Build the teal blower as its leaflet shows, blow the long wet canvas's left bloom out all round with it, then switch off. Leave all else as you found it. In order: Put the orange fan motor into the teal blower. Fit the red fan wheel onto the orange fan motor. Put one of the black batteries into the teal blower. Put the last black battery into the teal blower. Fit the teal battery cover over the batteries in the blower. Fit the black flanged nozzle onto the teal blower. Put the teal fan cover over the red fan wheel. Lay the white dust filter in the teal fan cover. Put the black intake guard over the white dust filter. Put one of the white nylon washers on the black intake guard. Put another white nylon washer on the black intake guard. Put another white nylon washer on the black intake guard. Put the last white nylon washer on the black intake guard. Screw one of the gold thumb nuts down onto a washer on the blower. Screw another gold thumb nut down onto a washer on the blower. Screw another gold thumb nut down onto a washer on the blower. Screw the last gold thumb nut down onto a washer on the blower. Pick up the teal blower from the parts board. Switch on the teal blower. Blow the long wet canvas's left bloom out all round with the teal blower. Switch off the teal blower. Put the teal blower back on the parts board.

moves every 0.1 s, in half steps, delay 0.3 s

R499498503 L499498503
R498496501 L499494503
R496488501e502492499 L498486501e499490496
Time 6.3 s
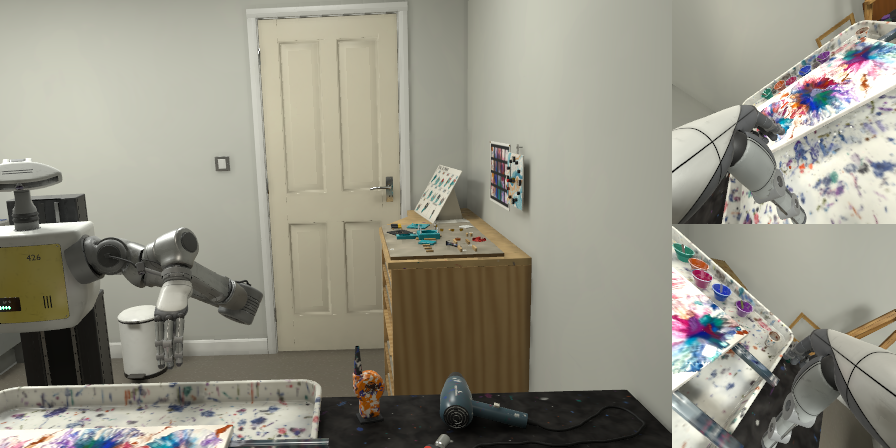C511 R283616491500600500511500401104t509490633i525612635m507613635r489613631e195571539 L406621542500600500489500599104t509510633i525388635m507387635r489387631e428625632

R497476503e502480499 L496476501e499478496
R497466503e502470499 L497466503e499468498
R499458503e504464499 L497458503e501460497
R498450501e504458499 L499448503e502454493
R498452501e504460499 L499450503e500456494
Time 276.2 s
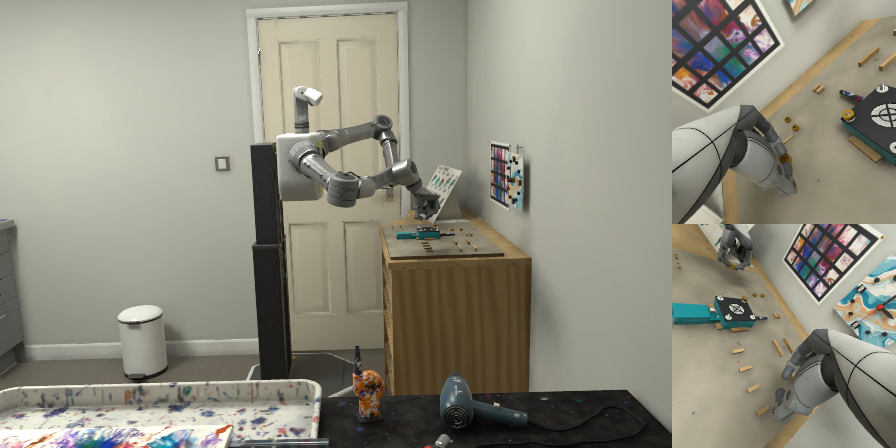C511 R584604809500600500583500556006t517535622i518567624m507547580r490544571e502561730 L603617907501600500401501513003t517463622i519436624m507452568r489454561e555516983

L452502421500476500500e532518401
L468510450500484500500
L484520478500492500500
L494516496
hold
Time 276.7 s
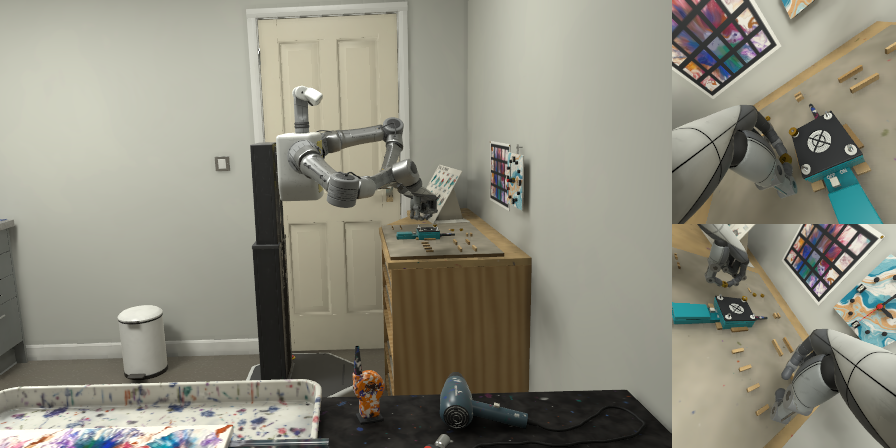C511 R584604809500600500583500556006t517535622i518567624m507547580r490544571e502561730 L589618882501600500401501487003t517463622i519436624m507452568r489454561e567520956

hold
hold
hold
L498498501
L498500501
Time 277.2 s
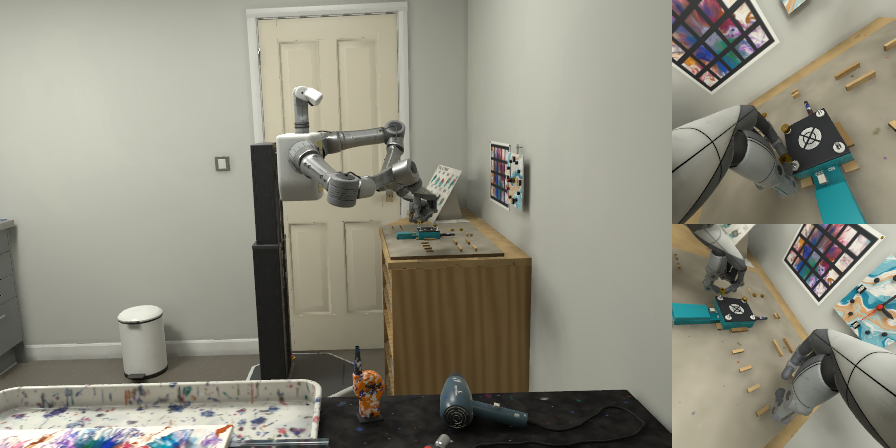C511 R584604809500600500583500556006t517535622i518567624m507547580r490544571e503561730 L588621881501600500401501485003t517463622i519436624m507452568r489454561e568523952

L496502499
L494506500
L496508501
L499506503
hold
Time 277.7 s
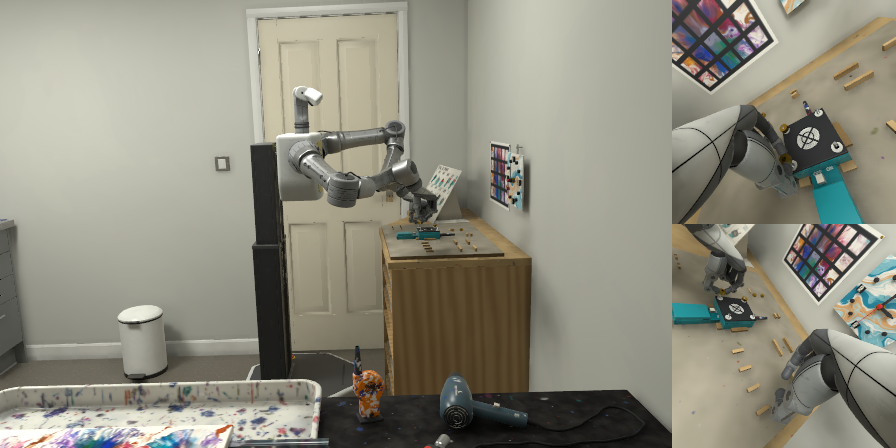C511 R584604809500600500583500556006t517535622i518567624m507547580r490544571e502561730 L588621880501600500401501485003t517463622i519436624m507452568r489454561e568523952

hold
hold
hold
hold
L497498503
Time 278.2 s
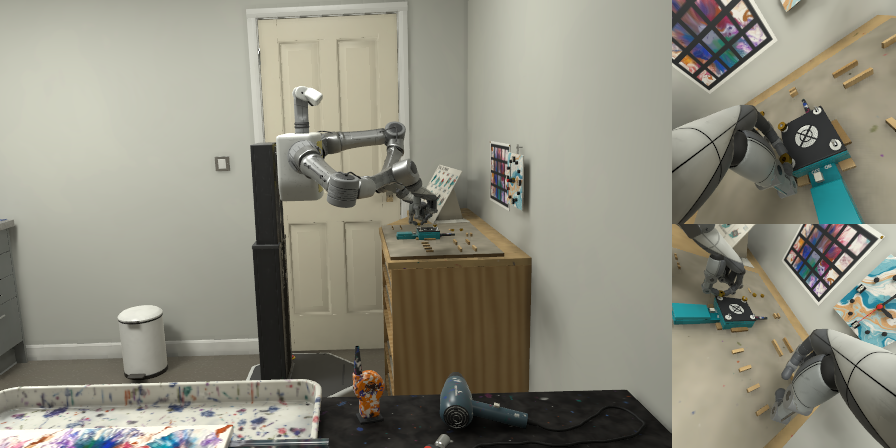C511 R584604809500600500583500556006t517535622i518567624m507547580r490544571e502561730 L588623880501600500401501485003t517463622i519436624m507452568r489454561e569525951

hold
hold
hold
L499502503
L499506503
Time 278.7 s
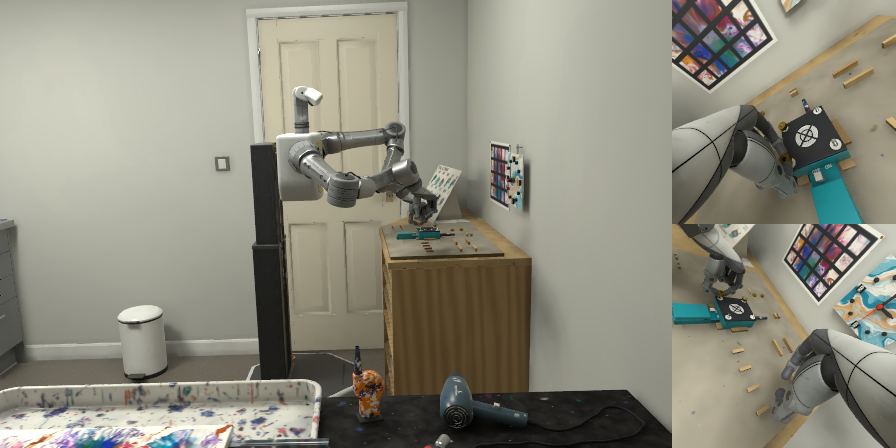C511 R584604809500600500583500556006t517535622i518567624m507547580r490544571e502561730 L588622880501600500401501485003t517463622i519436624m507452568r489454561e569525952

L496506501
L496506501
hold
hold
hold
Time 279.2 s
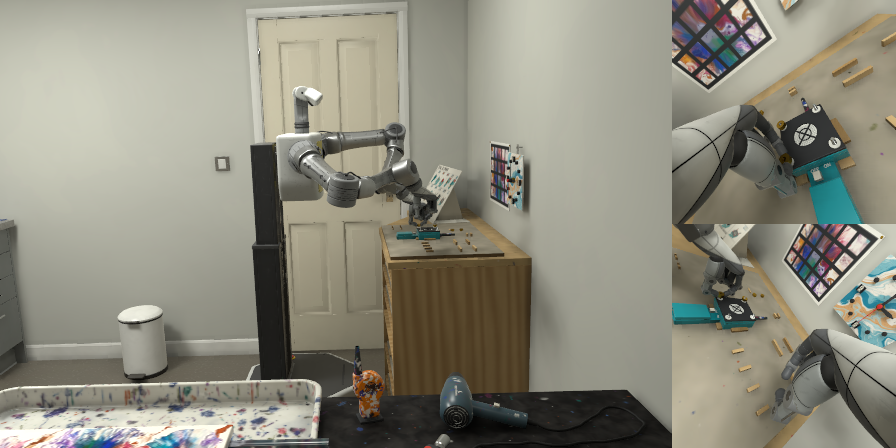C511 R584604809500600500583500556006t517535622i518567624m507547580r490544571e502561730 L588624880501600500401501485003t517463622i519436624m507452568r489454561e569526951

hold
L499500503500546500500e492486532
L501500502500592500500
L499498504500608500500e476478578
L502498506498608501500
L501498502498610501500e478478554
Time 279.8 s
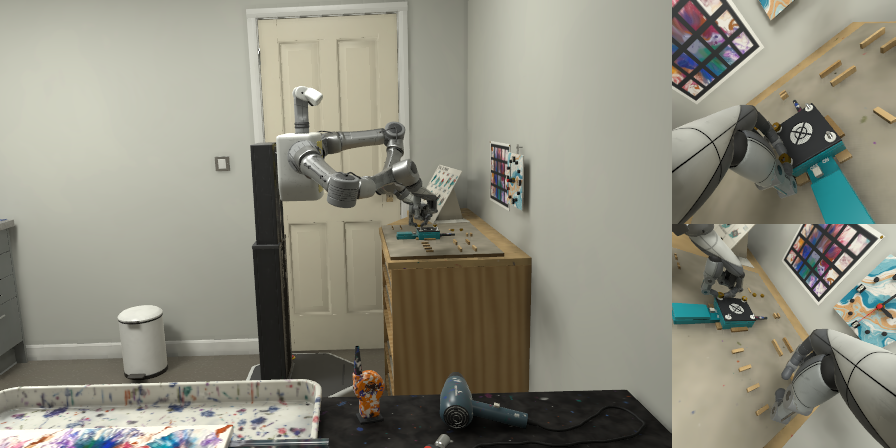C511 R584604808500600500583500556006t517535622i518567624m507547580r490544571e502561730 L588624880501600501400501508003t517463622i519436623m507452568r489454561e568525954

L501498502498610501500
L501498502500610500500
L503498501500608500500
L503500501501608502500
L502498499501610502500e523514437
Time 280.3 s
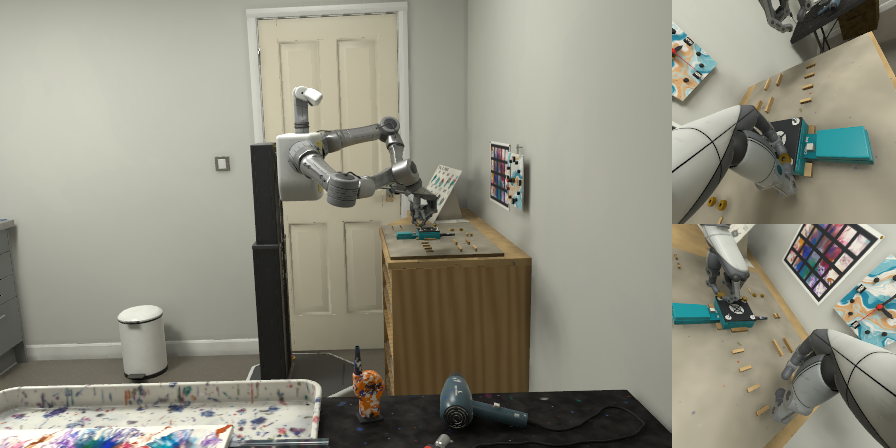C511 R584604809500600500583500556006t517535622i518567624m507547580r490544571e502561730 L589624880501600500455500589003t517463622i519435624m507452568r489454561e563518969

L500498500501610502500
L500498500501608502500e524538422
L499498498503608501500
L497498499503608501500e518544405
L497498499503608501500
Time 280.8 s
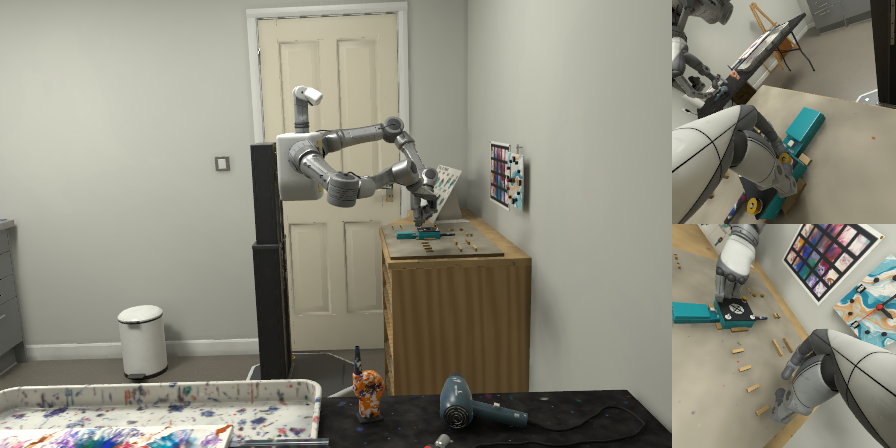C511 R584604809500600500583500556006t517535622i518567624m507547580r490544571e502561730 L589624880501600499561500579003t517463622i519435624m507452568r489454561e568520953

L497500499502608499500
L497498497502610499500
L497498499504610499500e496518415
L497498499504608499500
L496498499504608499500
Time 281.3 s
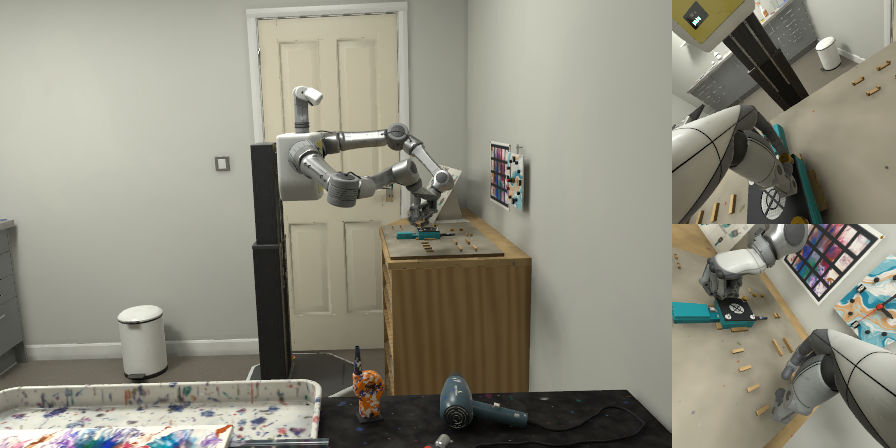C511 R584604809500600500583500556006t517535622i518567624m507547580r490544571e502561730 L589624879501600498600499499003t517463622i519435624m507452568r489454561e570526934

L496498499504610499500
L496498501502610499500
L496498501502610499500
L496498501501610497500e483448463
L497498503501608497500
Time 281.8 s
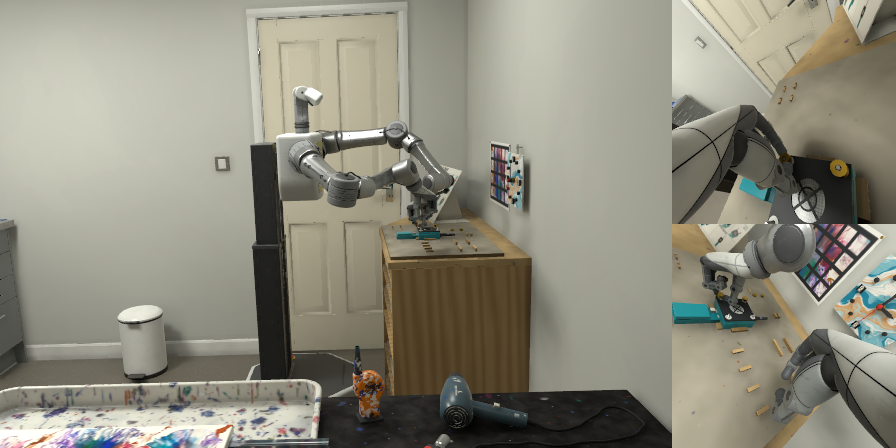C511 R584604809500600500583500556006t517535622i518567624m507547580r490544571e503561730 L588624879500600499551499414003t518463622i519435624m507452568r489454561e568523916

L497498503502608499500
L499498503502610499500
L499498503502610499500e484448497
L497498503500608500500
L497498503500608500500e497468535
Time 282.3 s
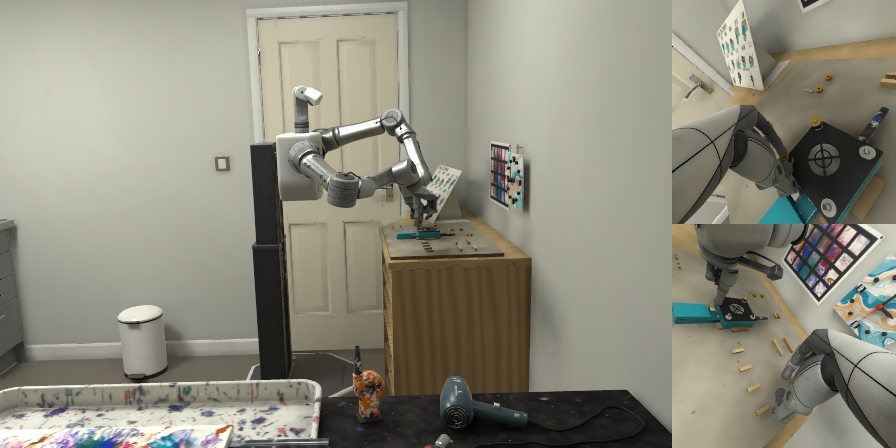C511 R584604809500600500583500556006t517535622i518567624m507547580r490544571e503561730 L588624880501600500453500412003t518463622i519435624m507452568r489454561e564509909

L499498503500606500500e506482561
L499498504500606500500e509488575
L499498504500608500500e515506613
L499498503500600500500e517524636
L499498504497562499500
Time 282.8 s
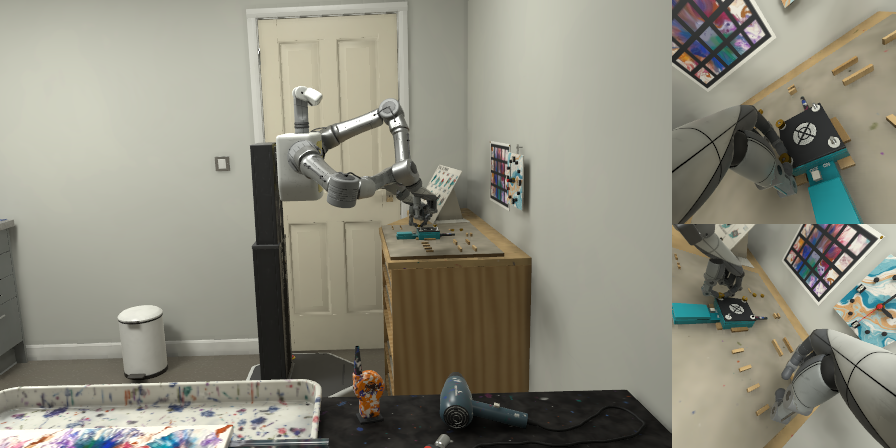C511 R584604809500600500583500556006t517535622i518567624m507547580r490544571e503561730 L588625880500600500400500495003t517463622i519435624m507452568r489454561e562498916

hold
hold
hold
Lt500495498i501506497m500499500r500499500
Lt500498499i500502499m500499500r500499500
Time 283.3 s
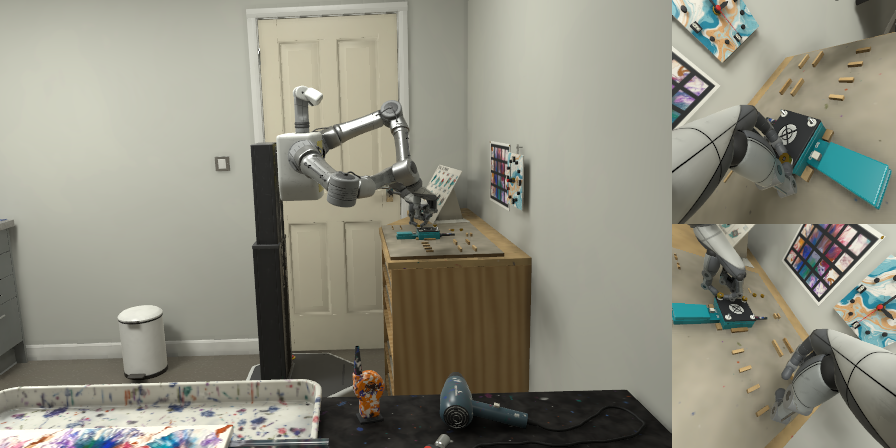C511 R584604809500600500583500556006t517535622i518567624m507547580r490544571e502561730 L588624881501600500414500551003t517463622i519435624m507452568r489454561e565500938

Lt500501500i500499500m500501500r500501500
Lm500501500r500501500
Lt500501500i500499500
Lt500501500
Lt500503500i500497500
hold
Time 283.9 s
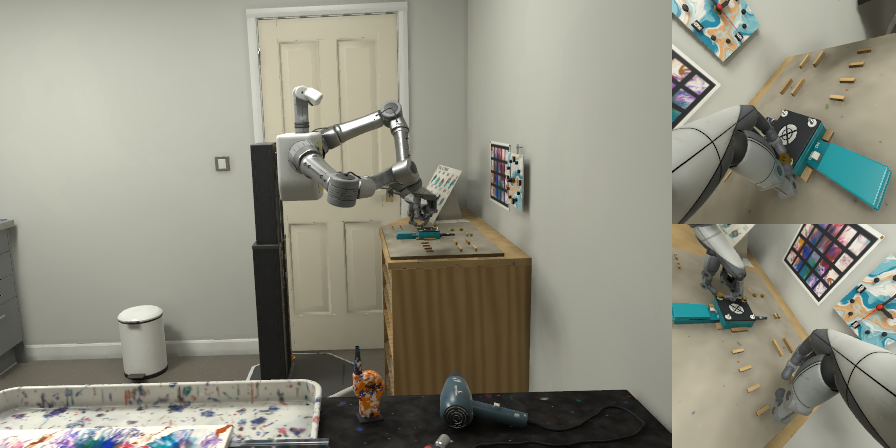C511 R584604809500600500583500556006t517535622i518567624m507547580r490544571e502561730 L588624881501600500414501551005t517464622i519433624m507452568r489454561e565500939

Lm500500501r500500501
Lm500501506r500501505
L499498503500494500500m500500508r500502507
L498498501500456500500m500499508r500502507
L496498499500414500500m500500506r500501506
L496500499500394500500m499500504
